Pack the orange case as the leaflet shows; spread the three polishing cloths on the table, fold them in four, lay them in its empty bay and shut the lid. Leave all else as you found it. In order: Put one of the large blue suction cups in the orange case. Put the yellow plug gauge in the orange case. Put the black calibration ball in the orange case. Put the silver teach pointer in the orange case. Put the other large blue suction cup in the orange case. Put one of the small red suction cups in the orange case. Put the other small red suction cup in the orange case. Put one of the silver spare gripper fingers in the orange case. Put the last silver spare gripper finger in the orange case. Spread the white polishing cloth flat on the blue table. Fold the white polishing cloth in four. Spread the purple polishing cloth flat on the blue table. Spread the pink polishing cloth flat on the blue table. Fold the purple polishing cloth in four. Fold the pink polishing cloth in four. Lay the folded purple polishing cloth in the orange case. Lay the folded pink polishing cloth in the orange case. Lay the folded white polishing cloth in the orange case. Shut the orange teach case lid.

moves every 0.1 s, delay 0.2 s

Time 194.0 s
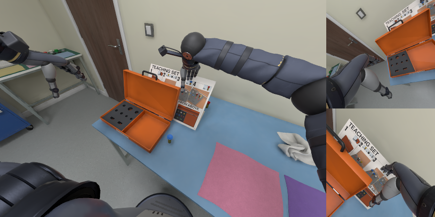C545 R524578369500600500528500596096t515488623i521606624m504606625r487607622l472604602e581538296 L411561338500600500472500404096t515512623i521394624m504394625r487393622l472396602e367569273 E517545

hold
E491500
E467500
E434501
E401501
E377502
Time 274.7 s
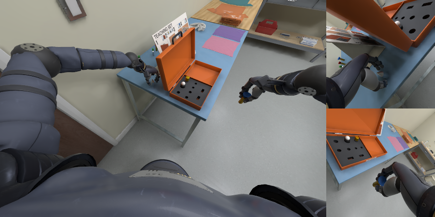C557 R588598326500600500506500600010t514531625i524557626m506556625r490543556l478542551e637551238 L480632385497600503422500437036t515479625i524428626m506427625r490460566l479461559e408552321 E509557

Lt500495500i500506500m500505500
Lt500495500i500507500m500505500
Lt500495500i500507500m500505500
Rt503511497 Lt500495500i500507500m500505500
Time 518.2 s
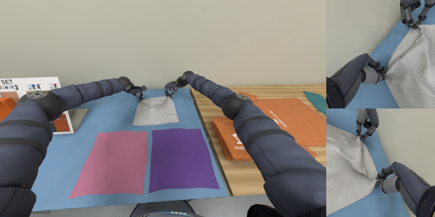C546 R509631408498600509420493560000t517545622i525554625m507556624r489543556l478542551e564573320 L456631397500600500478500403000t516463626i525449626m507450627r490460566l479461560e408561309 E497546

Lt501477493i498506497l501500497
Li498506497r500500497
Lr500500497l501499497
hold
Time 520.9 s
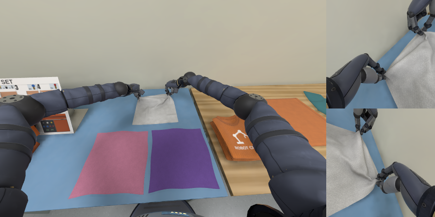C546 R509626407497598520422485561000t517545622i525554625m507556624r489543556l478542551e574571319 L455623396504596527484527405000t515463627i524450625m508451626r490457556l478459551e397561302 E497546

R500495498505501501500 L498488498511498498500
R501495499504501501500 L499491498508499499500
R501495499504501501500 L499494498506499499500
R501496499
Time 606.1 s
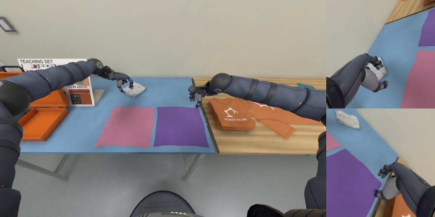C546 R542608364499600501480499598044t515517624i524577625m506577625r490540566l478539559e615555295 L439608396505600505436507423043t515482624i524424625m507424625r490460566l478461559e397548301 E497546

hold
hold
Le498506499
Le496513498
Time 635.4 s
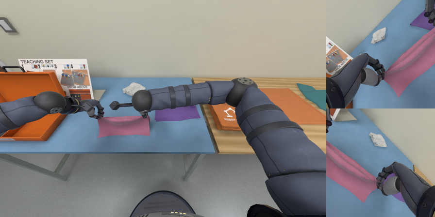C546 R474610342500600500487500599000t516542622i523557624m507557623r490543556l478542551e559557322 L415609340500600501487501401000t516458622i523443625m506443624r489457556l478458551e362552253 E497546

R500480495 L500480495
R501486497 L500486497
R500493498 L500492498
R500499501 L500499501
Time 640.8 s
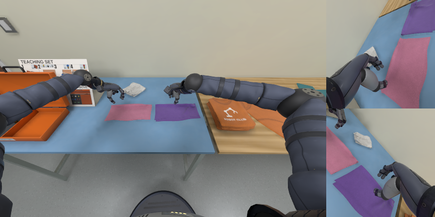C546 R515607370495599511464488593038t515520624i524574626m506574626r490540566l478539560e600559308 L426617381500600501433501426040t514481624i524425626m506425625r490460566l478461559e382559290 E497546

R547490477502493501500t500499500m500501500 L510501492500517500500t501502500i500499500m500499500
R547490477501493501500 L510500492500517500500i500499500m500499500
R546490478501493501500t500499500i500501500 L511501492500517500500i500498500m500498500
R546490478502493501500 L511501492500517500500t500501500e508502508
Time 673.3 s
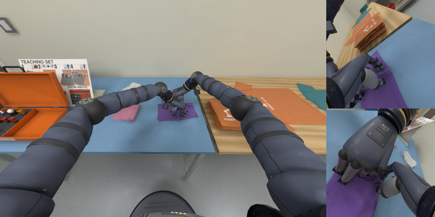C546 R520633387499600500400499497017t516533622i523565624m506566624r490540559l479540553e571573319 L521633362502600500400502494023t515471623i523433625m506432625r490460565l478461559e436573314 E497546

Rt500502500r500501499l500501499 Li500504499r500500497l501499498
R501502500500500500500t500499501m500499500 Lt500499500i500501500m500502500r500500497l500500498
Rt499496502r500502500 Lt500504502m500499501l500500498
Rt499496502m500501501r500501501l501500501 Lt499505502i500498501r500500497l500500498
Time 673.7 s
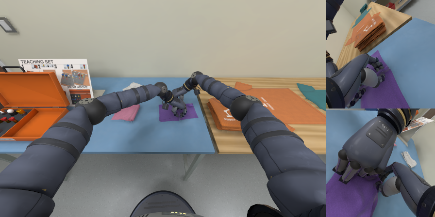C546 R519633387499600500400499497007t516539621i523561624m506561624r490541557l478541552e571573319 L521633362502600500400502494007t516459621i523436624m506438623r491460562l479460556e436573314 E497546

R500502500t499496501i501500501r500500502l501499502 Lt499505502r499499499l500499498
Rr500499503l501499503 Lm500499501r499498500l500499500
Rr500499503l500499503 Lt500504501r500499502l500500501
Rt500497501r500499503l500499503 Ll500501502
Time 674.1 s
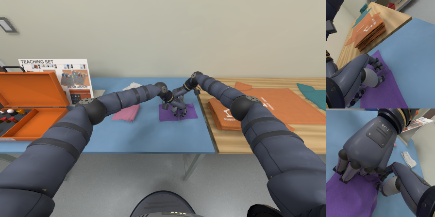C546 R520633387499600500400499497009t516537623i523560624m506561624r490542558l479541552e571573319 L521633362502600500400502494011t515462623i523436624m506437624r490460559l479460553e436573314 E497546

Rr500499503 Lr500500503l501501502
Rt500501500m500499500l500500502 Lt500500501i500500501m500501500l501501502
Rt500505499i499498499m500497499l501500500 Lt501495499i500502500m500503499r500500501
Rt501510497i499495498m500494498r500501498l500501498 Lt501490497i500505499m500505498r500499498l500499498
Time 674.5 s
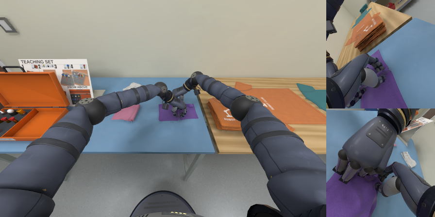C546 R519633387499600500400499497011t515535623i524560625m506562625r490541562l479540556e571573319 L521633362502600500400502494013t515464623i523435624m506437625r490459562l479460555e436573314 E497546

Rt501510497r500500497 Lt501489496i500506498m499506498r500500497l500500498
Ri500496499l500501498 Li500504499l500500498
Rm499497499r499500497l500501498 Lr500499497l500499498
Rt500505498l500501498 Lr500499497l500499498
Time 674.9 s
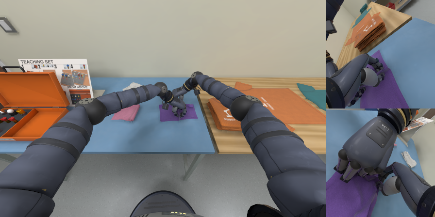C546 R519633387499600500400499497002t516541622i523557624m507558623r490541560l478541555e571573319 L521633362502600500400502494002t516457621i523440624m506441623r490459560l479460554e436573314 E497546

Rt500506498i499496499m500497499r500501497l500501498 Ll500499498
Rm500497499l500500498 Li500502500r499499498l500499498
Rr500501498
Rr500501499
R501501500m500496499 L500501500i499503499m500504499
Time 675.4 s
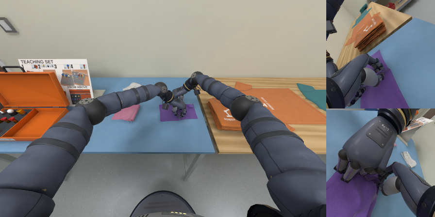C546 R519633387499600500400499497000t516541622i523557624m506557624r490541557l478542552e571573319 L521633362502600500400502494002t516457621i523440624m506441623r490458556l478458551e436573314 E497546

R501499500r500501499e502496500 L500499500
R500496500e502494501 L500495500
R500492500t500507498 L499491500
R500487499i500496499 L499487499
R500481498 L499481498
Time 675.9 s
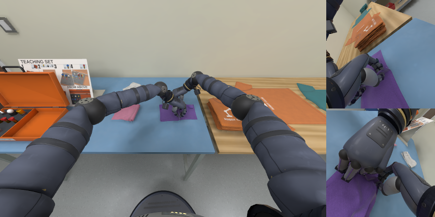C546 R519632387499600500400499497000t516541622i523557624m506556624r490543556l478541551e571572319 L521632362502600500400502494001t516457621i523440624m506442624r490457556l478458551e436572314 E497546

R499474497i499495499 L500474497
R498468497t500507497m500496498 L500468496e494479502
R498464496 L498465496
R498463496t500508497i500495498 L497463497
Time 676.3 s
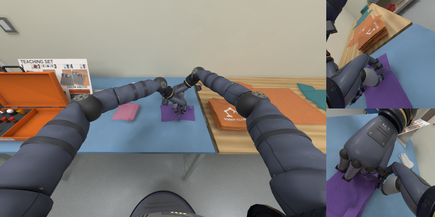C546 R519625386499600500400499497000t516542622i523557624m506556624r490543556l478541551e574568319 L521624361502600500400502494001t516457621i523440624m506442624r490457556l478458551e434568315 E497546

R496464496e505480500 L496463496
R490466495 L490466495
R482469494 L482470494
R474477493 L474477493e473485494
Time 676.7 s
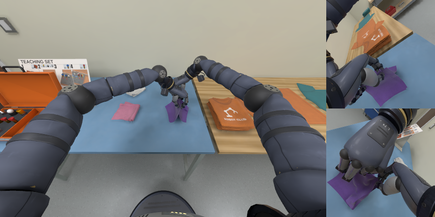C546 R518609384499600500400499497000t516541622i524556624m507556624r490543556l478541551e578560319 L520609360502600500400502494001t516457621i523440624m506442624r490457556l478458551e431559315 E497546

R468484493 L468485493500500501500
R465492494 L465491493
R463495494500500499500 L464495493
R463496493e478494504 L464496493
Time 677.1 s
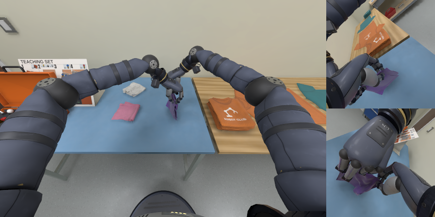C546 R509599382499600500400499497000t516541622i524556624m507556624r490543556l478541551e574555320 L510599357501600501400501494001t516457621i523440624m506442624r490457556l478458551e420553313 E497546

R465496493e480494503 L465497493e470497487
R470497494e481496503 L469497493
R475497495 L475497495500500501500
R481499497 L482499496
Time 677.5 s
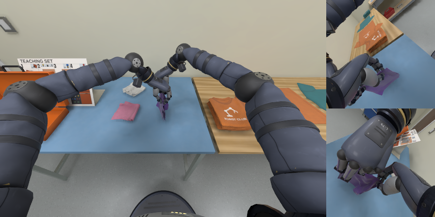C546 R493597379500600500400500497000t516541622i524556624m507556624r490543556l478541551e565553321 L495597354501600500400501493001t516457621i523440624m506442624r490457556l478458551e407552308 E497546

R487499498 L488498498
R494500499 L494500499
hold
L500500500
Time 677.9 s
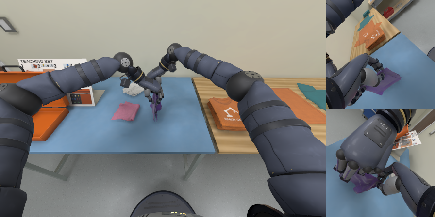C546 R484596377500600500400500497000t516541622i524556624m507556624r490543556l478541551e559552322 L486596352500600501400501493001t516457621i523440624m506442624r490457556l478458551e400552304 E497546

hold
hold
hold
hold
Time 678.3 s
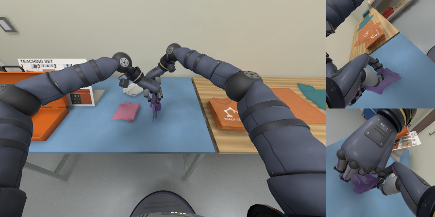C546 R484596377500600500400500497000t516541622i524556624m507556624r490543556l478541551e559552322 L485596352500600500400500493001t516457621i523440624m506442624r490457556l478458551e400552304 E497546

hold
hold
hold
hold
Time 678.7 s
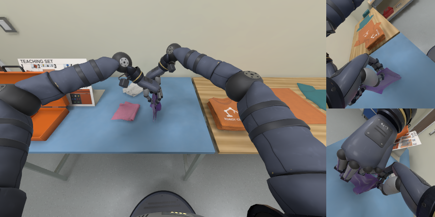C546 R484596377500600500400500497000t516541622i524556624m507556624r490543556l478541551e559552322 L485596352500600500400500493001t516457621i523440624m506442624r490457556l478458551e400552304 E497546

hold
hold
R510508500 L510509500
R520516500501501500500 L521517500499501501500
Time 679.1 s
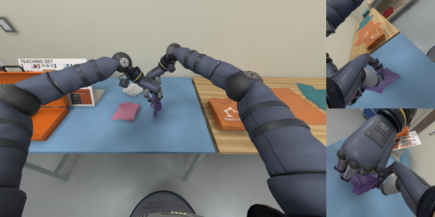C546 R484596377500600500400500497000t516541622i524556624m507556624r490543556l478541551e559552322 L485596352500600500400500493001t516457621i523440624m506442624r490457556l478458551e400552304 E497546

R529521501 L530521501499501502500
R534519502500500502500 L535519502500500502500t501494498e527503513
R536515502 L536515502500499502500e529500512
R535512502500500502500 L535512502501500502500e532499512
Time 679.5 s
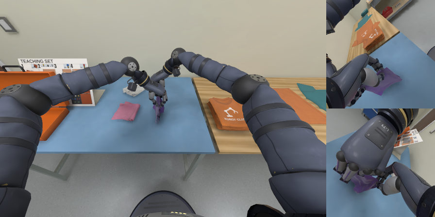C546 R491602377500600501400500498000t516541622i524556624m507556624r490543556l478541551e566556321 L493602353499600499400499494001t516457621i523440624m506442624r490457556l478458551e406555307 E497546

R534512501500500503500 L534512501501500502500
R533513502499500503500 L533512501500500502500
R533517502499500502500 L532516501500500502500
R531519502500500502500e517509494 L531519502500500502500
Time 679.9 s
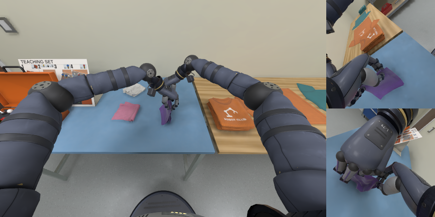C546 R506608378496600501400496498000t516541622i524556624m507556624r490543556l478541551e578561319 L508608354496600500400496494001t516457622i523440624m506442624r490457556l478458551e419556313 E497546

R529521502500500502500 L529521502500500502500
R527522501500500502500 L527522501501500502500
R525523501 L525523501501500502500
R524522501 L524522501
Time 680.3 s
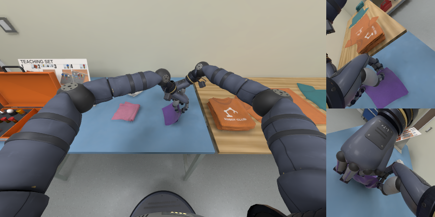C546 R519616379493600500400493498000t516541622i524556624m507556624r490543556l478541551e586565315 L521616354492600499400492494001t516457622i523440624m506442624r490457556l478458551e433559315 E497546

R521520501 L521520501
R518517501500500500500 L518517501
R514513501 L513513500e515512498
R510508501 L510508500e511509498
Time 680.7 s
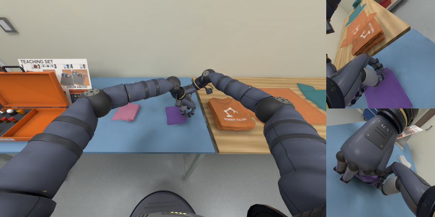C546 R529625380492600500400492498000t516541622i524556624m507556624r490543556l478541551e589570313 L531625355490600499401490494001t516457622i523440624m506442624r490457556l478458551e445565315 E497546

R505504500 L505504500
hold
hold
hold
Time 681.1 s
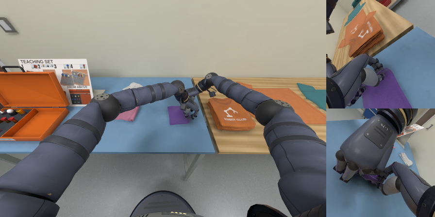C546 R534629380491600500400491498000t516541622i524556624m507556624r490543556l478541551e590572312 L535629355490600499401490494001t516457622i523440624m506442624r490457556l478458551e450568315 E497546

hold
R501502500 L502501500500500499500
R502503500t500504499i499498499m499498499r500499502l501500501 L504503501
R505503501500499499500t499494501i500504500m500504500r500499504l501499503 L505503501500499498500t500499500i500501500m500501500r500501502l500501501
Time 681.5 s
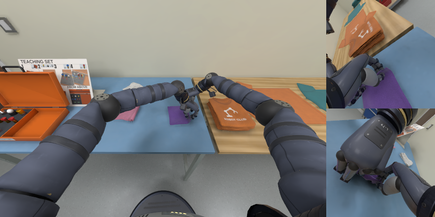C546 R534629380492600500400492498000t516541622i524556624m507556624r490543556l478541551e590572312 L535629355491600500401491494001t516457622i523440624m506442624r490457556l478458551e450568315 E497546

R507502501500499498500t499490502i500506501m500506501r500498508l501498507 L507501500500500498500t500508502i501497501m501496501r500501504l501501503
R507501501500500498500t499483502i500513501m500513501r500499505l500499504 L507501500500500498500t499517502i501491501m501490501r500502508l501503506
R508500500500501498500t499491501i500506501m500506501l500499502 L508500500500500497500t499514502i501495501m500494501l501502507
R510499500500500498500t500492500i500507500m500507500r500500502l500500502 L510499501t499512501i500493501m500492501
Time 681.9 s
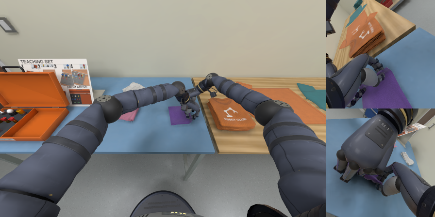C546 R536631380493600500400493497011t515535624i524561625m506561624r490541561l479540556e590573312 L538630355493600499400493494006t516461623i523439624m506440624r490458559l478459553e451570314 E497546

R512498500500500497500m500503500 L512498500500500497500r500500502l500500502
R513496501500500496500t500497500r500500502e503491500 L513496500500500496500r500500502l500500501
R513492501500500496500t500497500i500502500m500502500r500500502l500500501 L512492501500500496500t500503500i500498500m500498500
R510486501l500500501 L510486500
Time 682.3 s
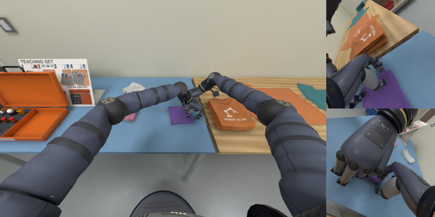C546 R541630381497600500400497497030t515525624i524569625m506569625r490541564l478539558e591572312 L542630356497600499400497494030t514475624i523431626m506431625r490460565l478461559e454571314 E497546

R506481500500500499500t500497500i500503500m500503500 L506481500t501503500i500497500m500497500
R501476499 L501476500
R498472499500501500500t500497500i500503500m500503500 L494474500501499500500t500503500i500497500m500497500
R505470498500507502500 L476479502501494500500e468483506
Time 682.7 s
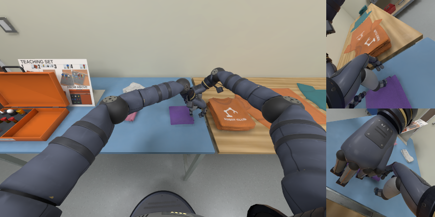C546 R544624381500600500400500497035t515522624i524572625m506572625r490541566l478539559e593568312 L546624356500600499400500494035t515478624i523428626m506428626r490460566l478461559e457570313 E497546

R515470497500513504500 L460485504500489500500e453485506
R519474493501516504500 L452488505499487499500e447487503
R517477490501516504500 L452489505499487499500e449487499
R514483486501516505500 L452490506500486500500
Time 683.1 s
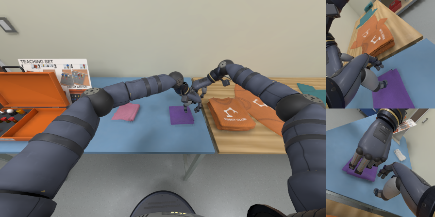C546 R548612380497600501401496510039t515520624i524574625m506574625r490541566l478540559e599563308 L535616357500600500401500483039t515480624i524426626m506426626r490460566l478461559e445563315 E497546

R511486484501516505500 L452491506500485501500
R509490484501514504500 L452493507500485501500
R507491486501512504500 L454496508499484500500e462488489
R505494490500509503500e515496482 L456498510499484500500
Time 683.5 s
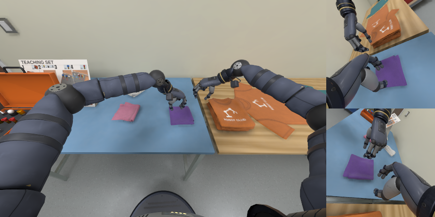C546 R554605374491600504406490533039t515520624i524574625m506574625r490541566l478540559e613561297 L514612360500600500407501463039t515480624i524426626m506426626r490460566l478461559e424559314 E497546

R504495493500506502500 L457499511500484500500
R502497496500503501500 L457499511500484500500
L457500510500484500500
L458500510500484500500
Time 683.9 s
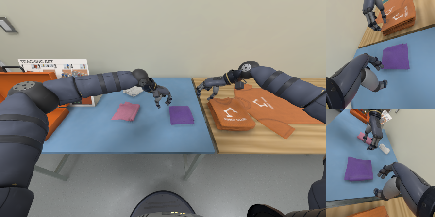C546 R556602370488599506411486544039t515520624i524574625m506574625r490541566l478540559e620559290 L495611364501600500419501442039t515480624i524426626m506426626r490460566l478461559e409554309 E497546

L459500511499484501500e478495487
L463500510499485501500e483493489
L469500508500488500500
L477500505500491500500
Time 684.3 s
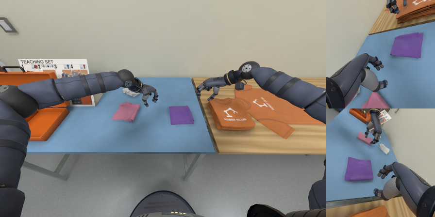C546 R556602370488599506411486544039t515520624i524574625m506574625r490541566l478540559e620559289 L478611368501600500435500424039t515480624i524426626m506426626r490460566l478461559e398553303 E497546

L484499504500494501500
L491500502500497501500
hold
hold
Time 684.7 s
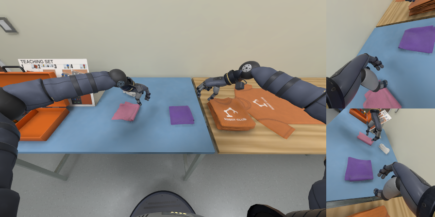C546 R556602370488599506411486544039t515520624i524574625m506574625r490541566l478540559e620559289 L469610370500600500445500417039t515480624i524426626m506426626r490460566l478461559e393551300 E497546

hold
R496500498 L497500496500498500500
R491500496500499499500 L493500491500497500500
R484500492500498498500 L487500484500495500500
R478500489499497498500 L483500478500493500500
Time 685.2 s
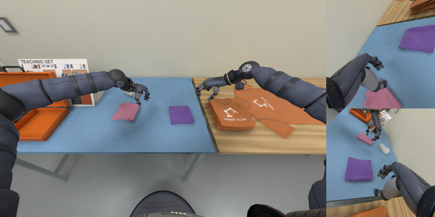C546 R555602370488599506411486544039t515520624i524574625m506574625r490541566l478540559e620559289 L468611370500600500446500416039t515480624i524426626m506426626r490460566l478461559e392551299 E497546

R474501487499496497500 L478500473500490500500
R471501486499496497500 L475500469500489500500e476496476
R468501484499496497500e492494509 L473500467500489500500
R466501483499495496500e490493512 L474500467500489500500
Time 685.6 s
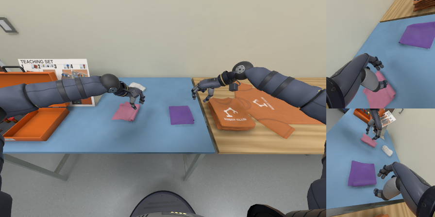C546 R547602366491599504409490540039t515520624i524574625m506574625r490541566l478540559e619558291 L461611361500600500455500411039t515480624i524426626m506426626r490460566l478461559e385551293 E497546

R466501484498495496500e488492513 L474500467499488500500
R468502485498496497500e488495513 L474501467499489500500
R473501487499497497500 L477501471499490501500
R477500488499497498500 L481500475499492501500
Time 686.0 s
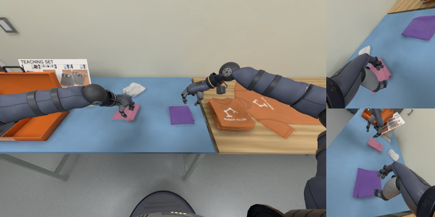C546 R533603359496600502406496534039t515520624i524574625m506574625r490541566l478540559e614555296 L450611347501600501471501404039t515480624i524426626m506426626r490460566l478461559e374550281 E497546

R483501491499497498500 L486501481499494500500
R487500494 L490500487500496500500
R493500497 L495500493
R497500498500499500500 L498500498500499501500
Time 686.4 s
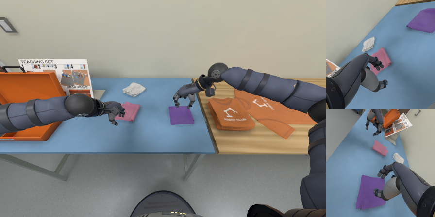C546 R523604354500600500405500530039t515520624i524574625m506574625r490541566l478540559e610554301 L441611336500600500483501402039t515480624i524426626m506426626r490460566l478461559e368552270 E497546

hold
hold
B500500501
B500500508
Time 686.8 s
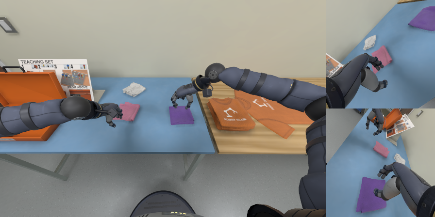C546 R521604353500600500404500529039t515520624i524574625m506574625r490541566l478540559e609554301 L440611335500600501485501401039t515480624i524426626m506426626r490460566l478461559e367552268 E497546

B501500520
B502500536
R498500501 L498500500 B504500549
B504500560
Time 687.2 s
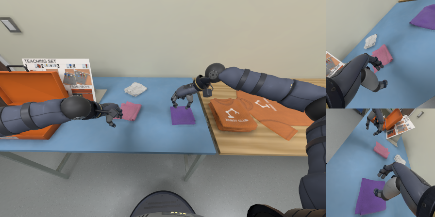C546 R521604353500600500404500529039t515520624i524574625m506574625r490541566l478540559e608554301 L440611335499600501485500401039t515480624i524426626m506426626r490460566l478461559e367552268 E497546

R498500500 B504500568
L499500499 B505500573
B505500575
B505500574
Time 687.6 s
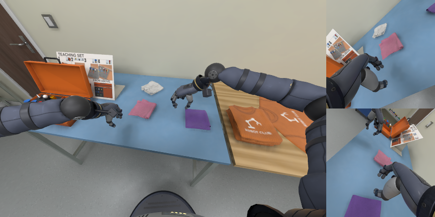C546 R521604353500600500404500529039t515520624i524574625m506574625r490541566l478540559e609554301 L440611334500600500485500401039t515480624i524426626m506426626r490460566l478461559e367552268 E497546

B504500570
B504500562
B503500551
B503500539
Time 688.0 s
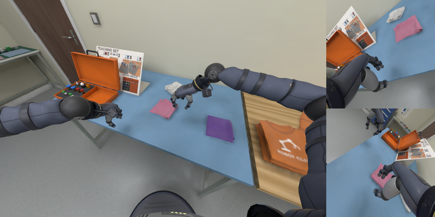C546 R521604353500600500404500529039t515520624i524574625m506574625r490541566l478540559e609554301 L439611334500600501485500401039t515480624i524426626m506426626r490460566l478461559e367552268 E497546

R502500500 L502500500 B502500525
B502500511
R502500500 L502499501 B508500501
L502499500 B522500499
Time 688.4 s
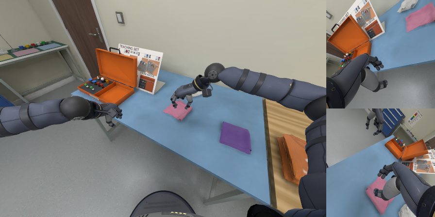C546 R521604353500600500404500529039t515520624i524574625m506574625r490541566l478540559e609554302 L440611334500600501485501401039t515480624i524426626m506426626r490460566l478461559e367552268 E497546

R501501502 B537500499
B549500500
B556500501
B557500501
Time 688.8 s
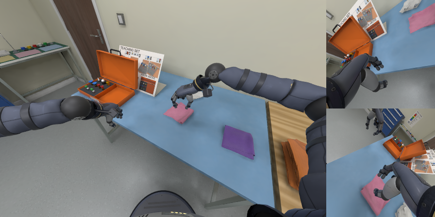C546 R521603354500600501404500529039t515520624i524574625m506574625r490541566l478540559e609554303 L440611335500600501485501401039t515480624i524426626m506426626r490460566l478461559e367552270 E497546

B552500501
B542500500
B529500500
B514500500
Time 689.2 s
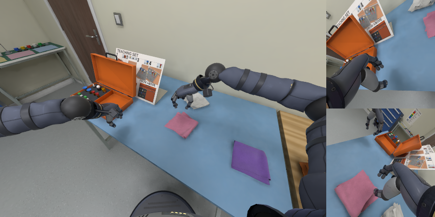C546 R522604353500600500404500529039t515520624i524574625m506574625r490541566l478540559e609554301 L440611334500600500485500401039t515480624i524426626m506426626r490460566l478461559e367552268 E497546

L500498497 B504500494
B500500481
L501499499 B501500466
R502501501 B502500453
